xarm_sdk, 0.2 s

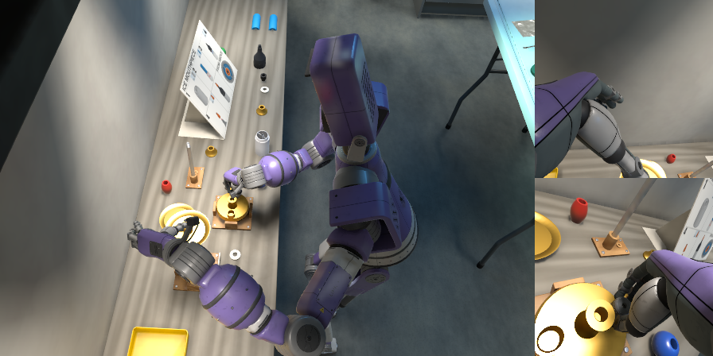R 390 -160 73, 0 0 -100, 65 -76 0, 19, tips 14 28 124, 24 63 125, 6 62 125, -10 42 56. L 517 230 475, 7 -76 -64, -100 -9 0, 96, tips 15 12 123, 21 -106 124, 4 -106 125, -13 -107 122. Base. Camera 234 832 1522, 2 -59 -81, -100 -6 2
right.set_servo_cartesian([389.5, -160.3, 73.5, -179.9, 0.1, 40.4])
right.set_gripper_position(172)
right.move_thumb(14.0, 28.2, 124.1)
right.move_index(24.1, 63.2, 125.4)
right.move_middle(5.8, 62.0, 125.2)
right.move_ring(-9.9, 42.1, 56.2)
left.set_servo_cartesian([517.3, 230.3, 475.1, 179.9, -49.9, -84.8])
left.set_gripper_position(850)
left.move_thumb(15.1, 12.0, 123.1)
left.move_index(21.1, -105.7, 124.2)
left.move_middle(4.0, -106.2, 125.3)
left.move_ring(-12.5, -106.9, 121.5)
base.move(0.0, 0.0, 0.0)

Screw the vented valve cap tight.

right.set_servo_cartesian([391.2, -160.1, 73.5, -179.9, 0.1, 54.8])
right.set_gripper_position(181)
right.move_thumb(14.0, 27.2, 124.1)
right.move_index(24.1, 64.2, 125.4)
right.move_middle(5.8, 63.1, 125.2)
right.move_ring(-9.9, 41.7, 57.5)
left.set_servo_cartesian([517.4, 230.5, 474.9, 179.9, -49.9, -84.8])
base.move(0.0, 0.1, 0.0)
